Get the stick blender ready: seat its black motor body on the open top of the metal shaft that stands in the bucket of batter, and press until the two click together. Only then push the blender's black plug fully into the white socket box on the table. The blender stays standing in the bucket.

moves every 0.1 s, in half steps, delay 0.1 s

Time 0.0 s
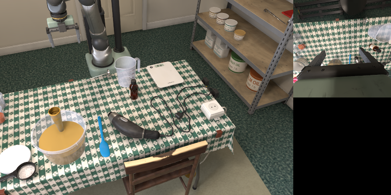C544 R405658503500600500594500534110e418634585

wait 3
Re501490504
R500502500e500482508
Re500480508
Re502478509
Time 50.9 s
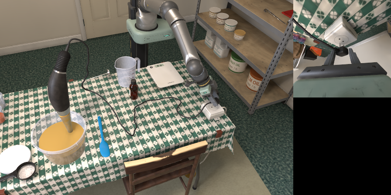C544 R592719470558580483528500596043e530641560

R500502500
R498510500498502502500
R496520501497502504500
R498520502497502504500
R500518500
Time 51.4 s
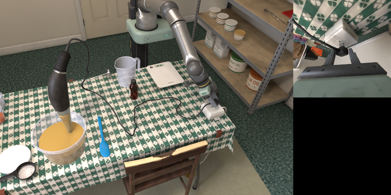C544 R591722470556581481529502596043e530641560

R500516500
R500518500
hold
hold
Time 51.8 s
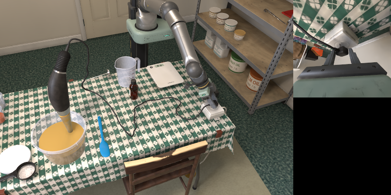C544 R591724470556580481529502596043e531642560

R502518500
R500528500502500502500
R500532500503500505500
R500532502503500505500
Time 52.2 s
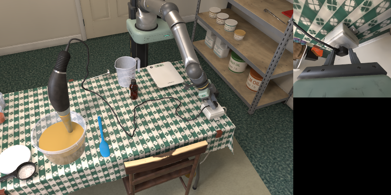C544 R591726470556581481529502596043e531643559

R500540502503500505500
R500544502
R500548502503500505500
R500546502
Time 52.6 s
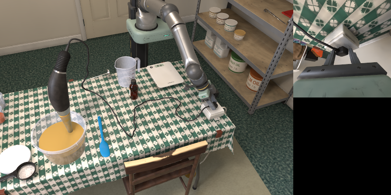C544 R591727470555581481529502596043e531645559

R500550502
R500552502
R500554502
hold
hold
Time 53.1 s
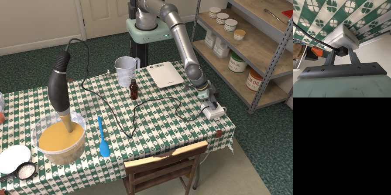C544 R591727470556580481529502596043e531645559

R500542502
R500528502501500504500
R500516500502500502500
R500506500500500500516
R500504500
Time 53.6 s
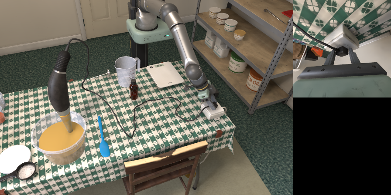C544 R591727470556580481529502596043e530644559

hold
hold
R498496500
R489482504
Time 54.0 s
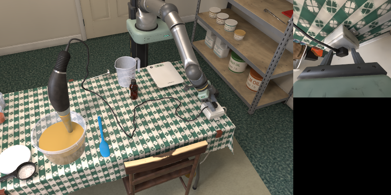C544 R591728470556580481529502596059e530644559

R478466508500500500540
R471448510500500500540
R467438511500500500529
R465430511
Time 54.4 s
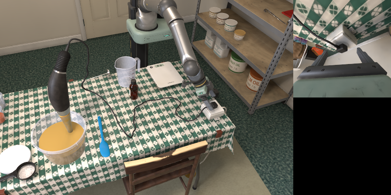C544 R587721471556580481529502596099e527636561

R467428511
R474436509
R478450508e496466518
R487474503e502482511
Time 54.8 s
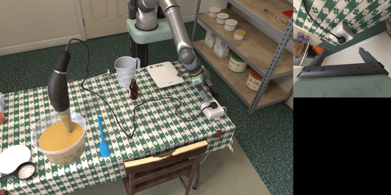C544 R580705474556580481529502596109e522624565

Re502496502
hold
hold
hold
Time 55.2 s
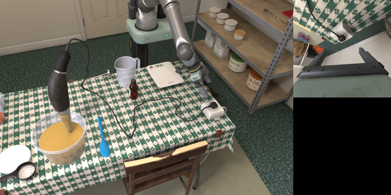C544 R578702474556580481529502596109e523621566

hold
hold
hold
hold
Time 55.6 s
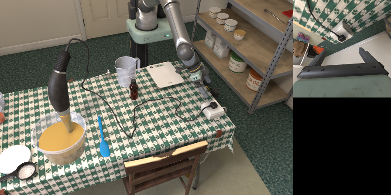C544 R578702474556580481529502596109e523621566

hold
hold
hold
hold
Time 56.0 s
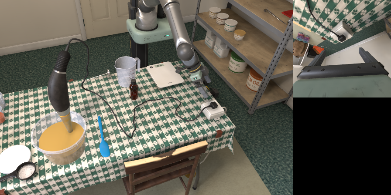C544 R578702474556580481529502596109e523621566

done
